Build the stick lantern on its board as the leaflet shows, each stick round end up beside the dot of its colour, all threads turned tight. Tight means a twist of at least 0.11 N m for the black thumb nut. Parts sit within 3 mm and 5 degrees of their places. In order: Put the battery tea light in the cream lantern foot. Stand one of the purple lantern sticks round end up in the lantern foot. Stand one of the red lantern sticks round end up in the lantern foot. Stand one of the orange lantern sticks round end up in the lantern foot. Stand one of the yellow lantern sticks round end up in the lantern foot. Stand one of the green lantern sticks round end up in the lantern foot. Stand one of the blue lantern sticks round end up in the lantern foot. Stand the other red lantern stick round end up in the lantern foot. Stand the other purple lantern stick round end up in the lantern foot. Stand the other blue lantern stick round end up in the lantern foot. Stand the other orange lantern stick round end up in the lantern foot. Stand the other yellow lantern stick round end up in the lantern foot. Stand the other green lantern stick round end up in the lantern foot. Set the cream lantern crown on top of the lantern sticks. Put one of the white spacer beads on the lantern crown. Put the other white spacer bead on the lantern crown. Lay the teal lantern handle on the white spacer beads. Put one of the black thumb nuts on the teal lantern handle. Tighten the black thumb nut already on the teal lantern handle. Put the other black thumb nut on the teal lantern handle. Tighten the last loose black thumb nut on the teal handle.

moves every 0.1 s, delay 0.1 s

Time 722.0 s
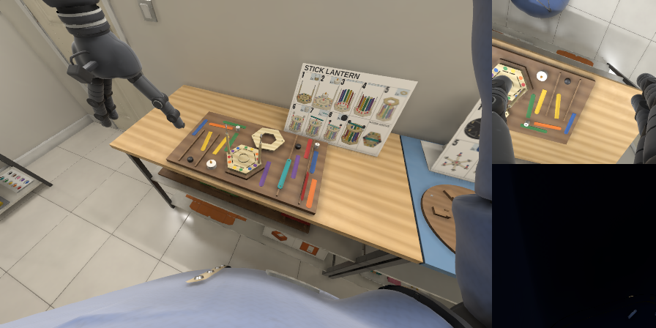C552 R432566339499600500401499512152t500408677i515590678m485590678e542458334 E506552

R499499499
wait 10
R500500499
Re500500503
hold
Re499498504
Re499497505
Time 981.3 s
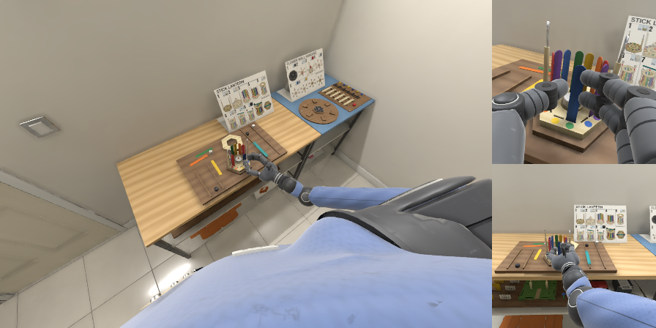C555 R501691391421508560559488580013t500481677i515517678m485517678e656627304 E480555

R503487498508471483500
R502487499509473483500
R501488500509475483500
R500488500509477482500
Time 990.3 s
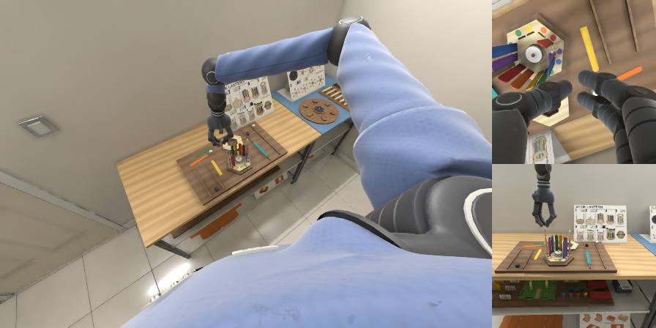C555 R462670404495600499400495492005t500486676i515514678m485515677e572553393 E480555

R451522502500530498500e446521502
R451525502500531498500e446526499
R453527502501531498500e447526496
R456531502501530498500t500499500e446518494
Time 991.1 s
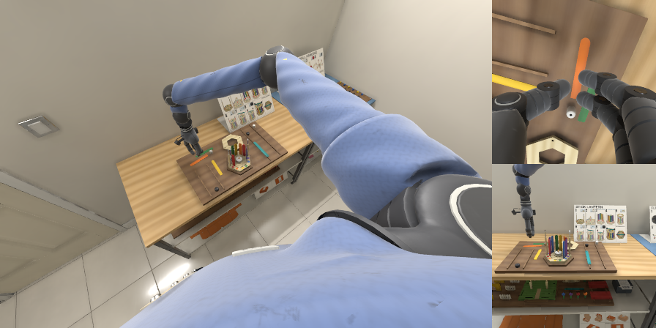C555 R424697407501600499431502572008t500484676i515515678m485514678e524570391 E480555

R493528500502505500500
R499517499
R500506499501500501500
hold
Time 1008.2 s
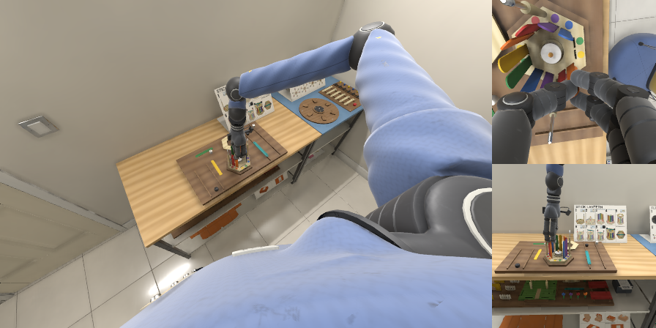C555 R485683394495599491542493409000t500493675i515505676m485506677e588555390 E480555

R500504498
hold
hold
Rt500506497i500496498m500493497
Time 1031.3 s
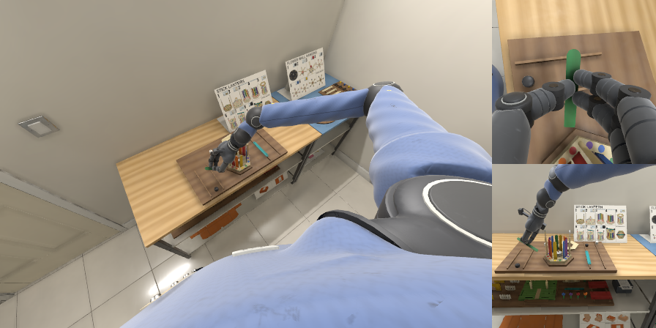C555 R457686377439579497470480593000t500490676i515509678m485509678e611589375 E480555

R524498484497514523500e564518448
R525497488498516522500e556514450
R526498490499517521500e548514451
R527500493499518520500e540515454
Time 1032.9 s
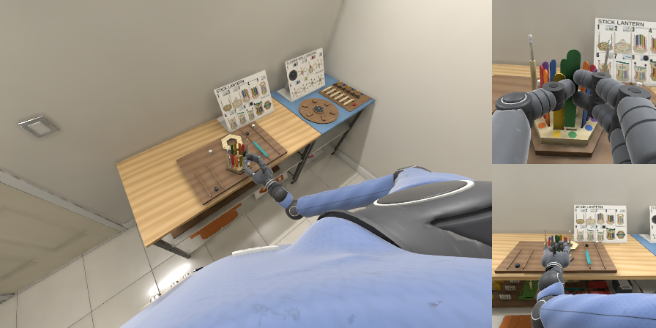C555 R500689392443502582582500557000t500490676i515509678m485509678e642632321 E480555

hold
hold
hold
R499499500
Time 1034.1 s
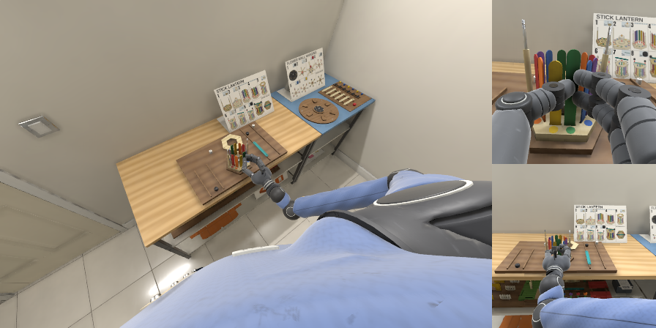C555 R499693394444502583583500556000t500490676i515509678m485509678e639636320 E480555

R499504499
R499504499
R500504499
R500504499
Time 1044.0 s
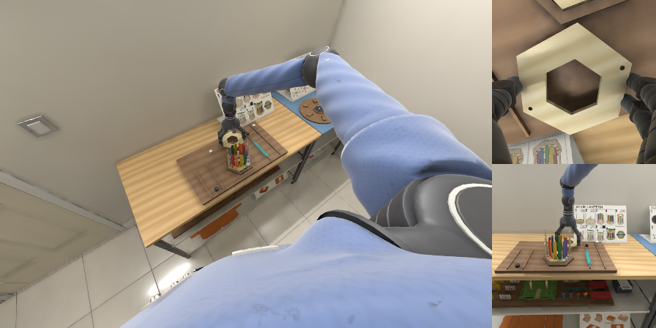C555 R475707443499600501403499477126t500424677i515573678m485572678e559571393 E480555

R499496498
R499488498
R497478497
R492463493500502499500
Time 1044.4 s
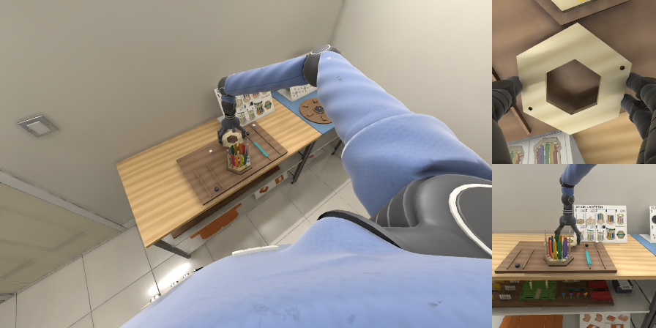C555 R475704443499600501403499477126t500424677i515573678m485572678e560570393 E480555

R487451486500504499500
R485446477500504500500e503475503
R489449468499504500500e506474502
R502455460499504499500
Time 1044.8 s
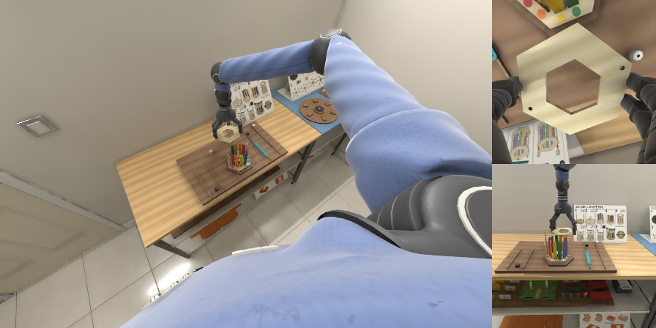C555 R470683436499600502402499482126t500424677i515573678m485572678e563560394 E480555

R515460455499504499500e529480497
R525468453499505500500e534472497
R530473454499504499500e532472494
R527478458498503499500e526470494
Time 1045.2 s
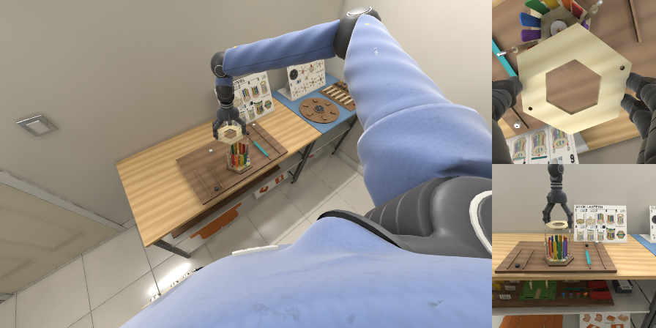C555 R477667417499600502401499489126t500424677i515573678m485572678e575548393 E480555

R523488463498503499500e523479494
R514497477e515491496
R508508488e506505499
R502507496e503505500
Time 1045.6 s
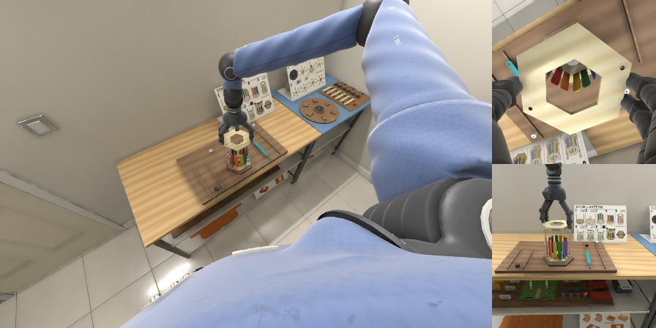C555 R485664405500600502400500492126t500424677i515573678m485572678e584538391 E480555

hold
R500499498499500500500
hold
hold
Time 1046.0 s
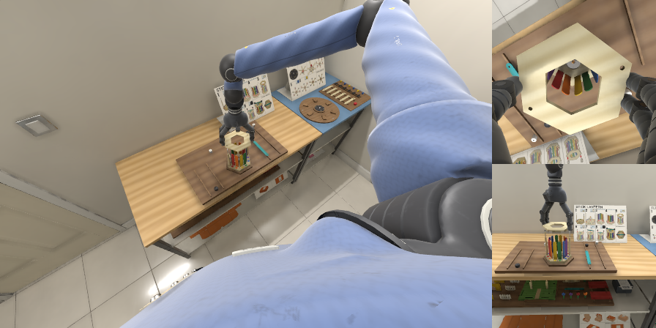C555 R486664404500600500400500492126t500424677i515573678m485572678e585539390 E480555

R499500498
R499501498
R499502498
R499503499
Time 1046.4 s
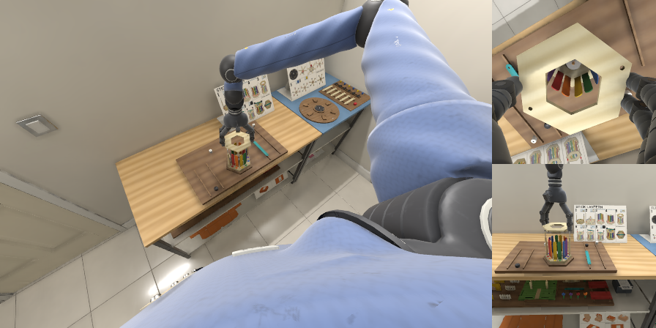C555 R486665404500600500400500492126t500424677i515573678m485572678e585539390 E480555

R500504499
R500504499
R499504499
R499504498
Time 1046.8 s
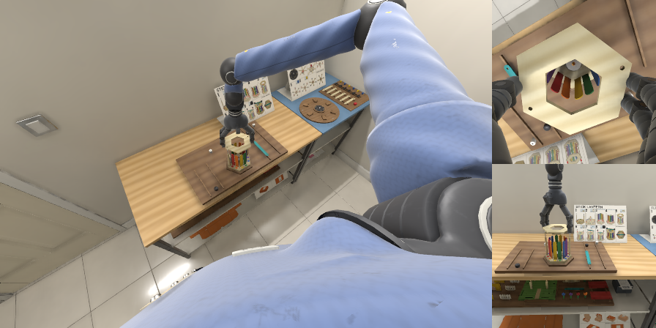C555 R486668404500600500400500492126t500424677i515573678m485572678e585541390 E480555

R500504498
R500504498
R500504499
R499504499
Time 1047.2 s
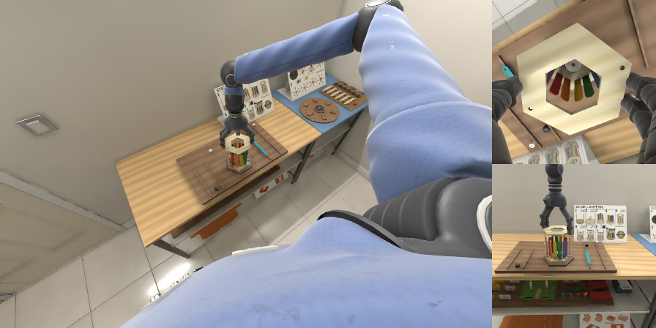C555 R486670404500600500400500492126t500424677i515573678m485572678e584542391 E480555

R499504498
R500504498
R500504499
R499504499
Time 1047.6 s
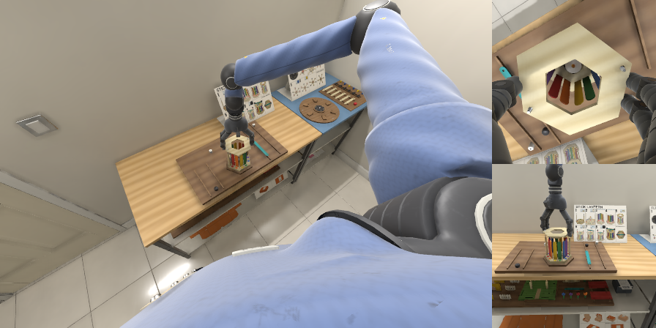C555 R486673404500600500400500492126t500424677i515573678m485572678e584544391 E480555

R499504498
R499504498
R500504499
R500504499
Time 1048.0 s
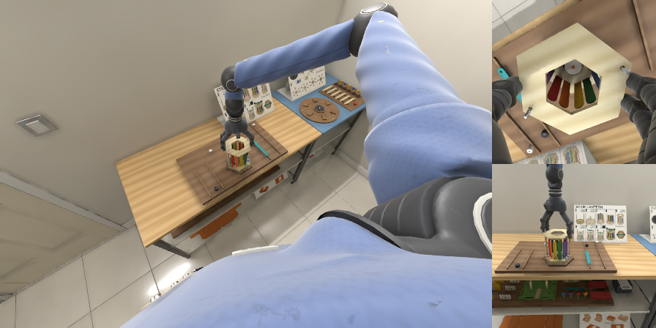C555 R486675404500600500400500492126t500424677i515573678m485572678e584545391 E480555

R499504499
R499504498
R499504498
R499504499e501502501
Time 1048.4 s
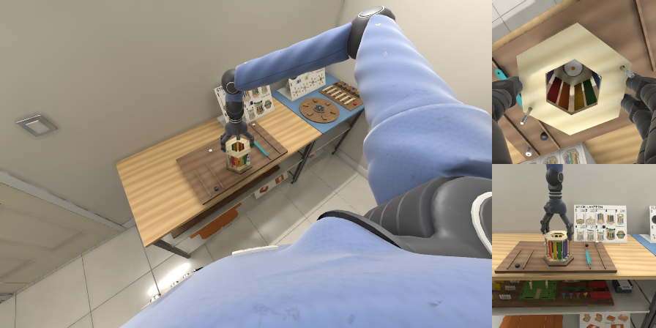C555 R486678404500600500400500492126t500424677i515573678m485572678e583547391 E480555

R500504499e501502501
R500503499e500504500
Re500503500
hold
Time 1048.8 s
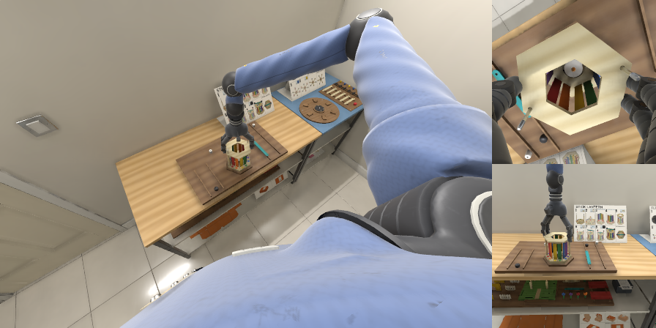C555 R486680404500600500400500492126t500424677i515573678m485572678e583548391 E480555

R499499499
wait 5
Rt500511501i500491501m500490501
R499499498t500501500i500500501m500500501
Rt500499500i500502500m500502500
Rt500498500i500503500m500503500
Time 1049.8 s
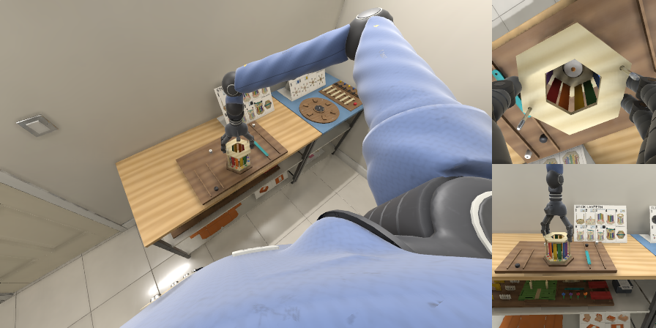C555 R486680404500600500400500492127t500423676i515573678m485573678e583548391 E480555

Rt500497501i500503500m500503500
hold
Rt500499500
Rt500501500m500501500
R500497499
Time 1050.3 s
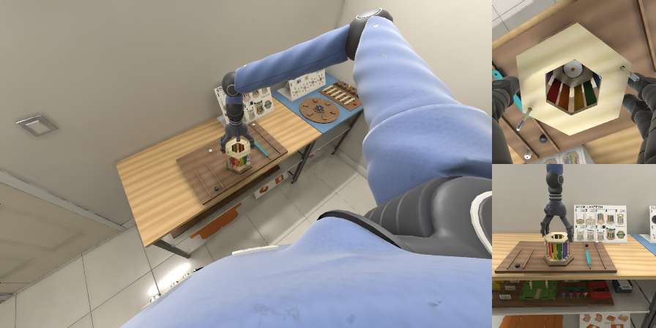C555 R486680404500600500400500492135t500419677i515577678m485577678e583548391 E480555

R500496499
R499494499
R499493499
R499492499
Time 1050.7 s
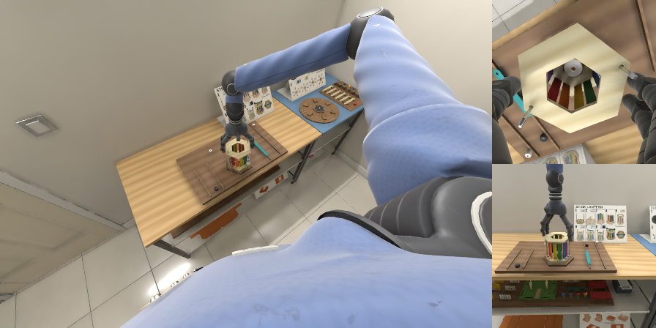C555 R486679404500600500400500492135t500420677i515577678m485578678e583547391 E480555

R500491498
R500489498
R499487499
R499484499
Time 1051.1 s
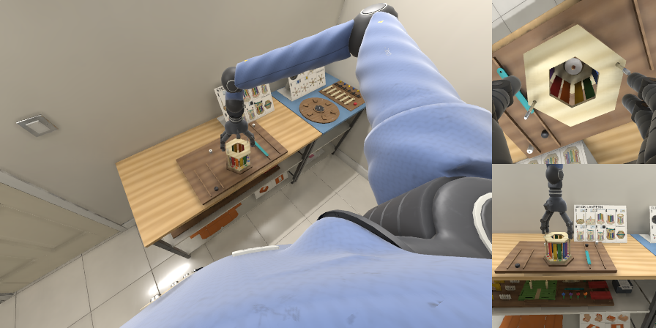C555 R486675404500600500400500492135t500420677i515577678m485578678e584546391 E480555

R499481498
R496482500t500509500i500493500m500492500
R490486503t500512500i500489500m500489500
R484491505500500500500i500489500m500489500
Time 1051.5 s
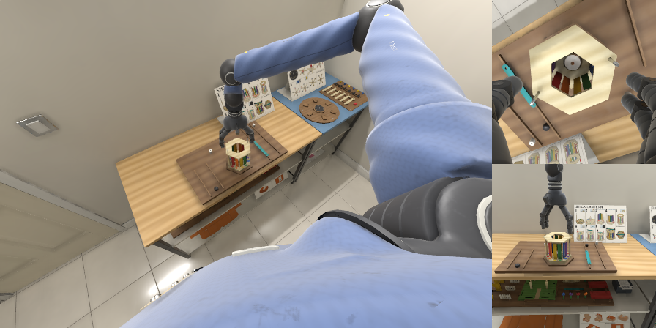C555 R485668404500600500400500492127t500425677i515574678m485574678e584542391 E480555

R481496507500501500500t500507500i500489500m500489500
R481500507t500504500i500489500m500489500e481500504
R481501507500502500500t500505500i500489500m500489500
R480501507501502500500t500506500i500489500m500489500
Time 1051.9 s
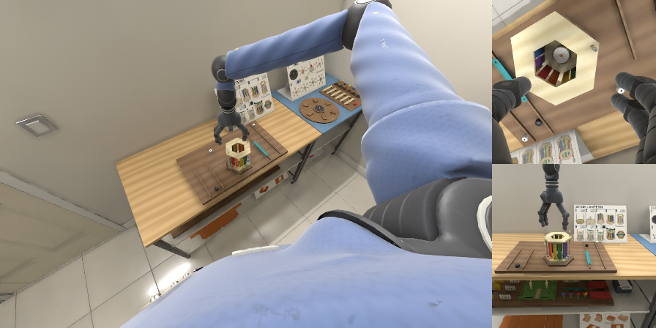C555 R477667408500600500400500493104t500434677i515560678m485560678e577541392 E480555

R480501506501502500500t500508500i500489500m500488500
R481501507t500509500i500488500m500488500
R481502507500501500500t500509500i500488500m500488500
R481503507500502500500t500509500i500488500m500488500
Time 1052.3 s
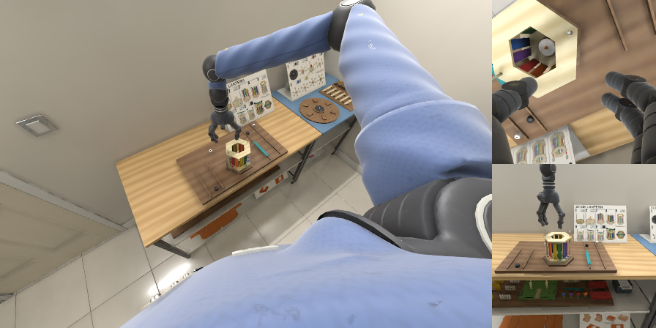C555 R469668411500600500400500496081t500443677i515547678m485546678e569542394 E480555

R480503507501502501500t500509500i500488500m500488500
R481503507501502501500t500511500i500488500m500488500
R481504506t500512500i500487500m500487500
R481505507501502500500t500512500i500488500m500488500e478505501
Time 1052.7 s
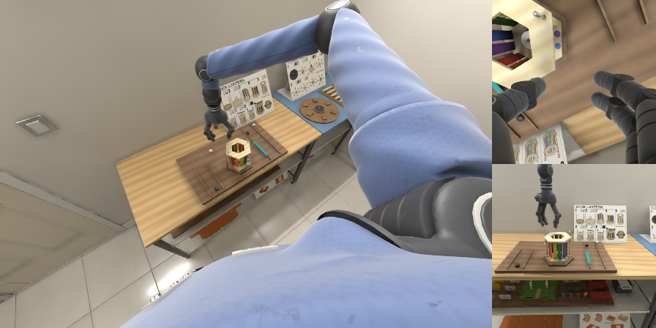C555 R461670415499600500400499499055t500455677i515533678m485532678e561545394 E480555

R481506506501502500500t500513500i500494500m500494500
R483507506t500513500i500496500m500496500
R484509506500502500500t500506499
R485511506t500505498i500494498m500494498
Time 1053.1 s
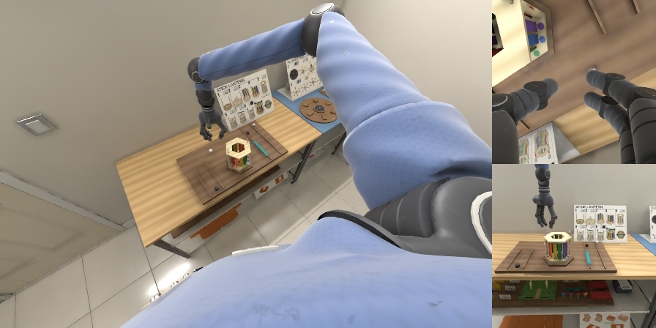C555 R453674418500600500400500501031t500470677i515524678m485524678e552546395 E480555

R486513505501502500500t500504500i500499500m500499500
R488514504t500506499i500496499m500496499
R488515503501502500500t500512497i500492498m500493498
R489516503t500502500i500501500m500502500
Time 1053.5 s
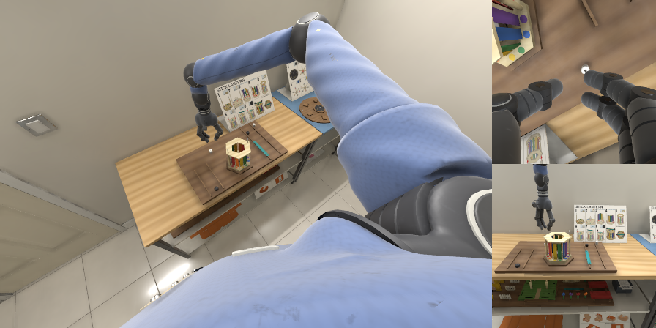C555 R447680421500600500400500504022t500475676i515520678m485520678e545551395 E480555

R491518502501501501500e488514499
R493518502501502501500e489513499
R495517501
R495516500500501500500
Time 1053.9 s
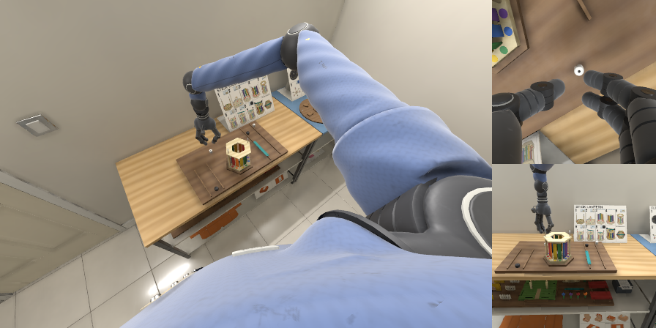C555 R444689423500600501400500507022t500477676i515521678m485522678e539556394 E480555

R496515500500501500500
R497514500
R498513499501501500500
R499511499
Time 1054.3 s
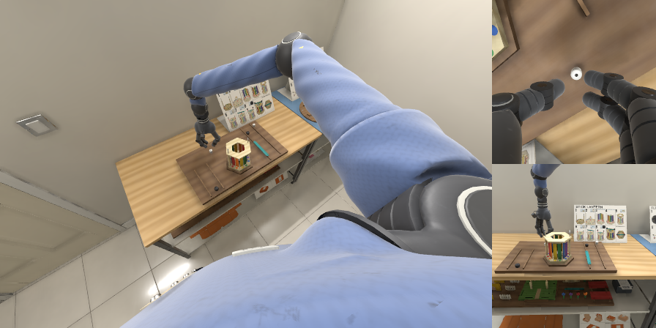C555 R442696423500600500400500508023t500477676i515522678m485522678e536562394 E480555

R500508499
R500507499
R500507498
R499506498
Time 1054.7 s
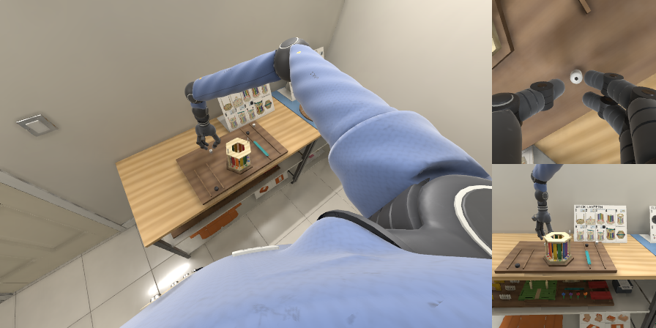C555 R442700423500600501400500509023t500477676i515522678m485522678e535565393 E480555

R499504499
R499502499
hold
hold
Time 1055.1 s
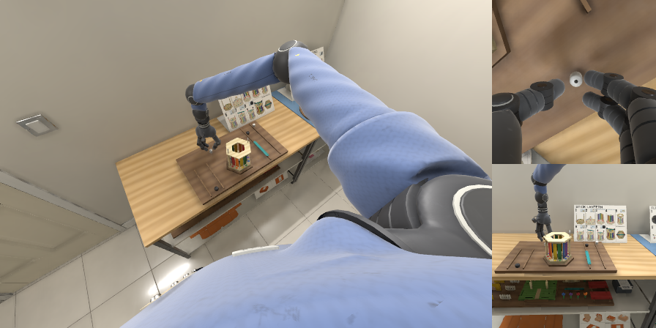C555 R442702423500600501400500509023t500477676i515522678m485522678e535567393 E480555

hold
R500505499
R500512499
R499513498
R499510498
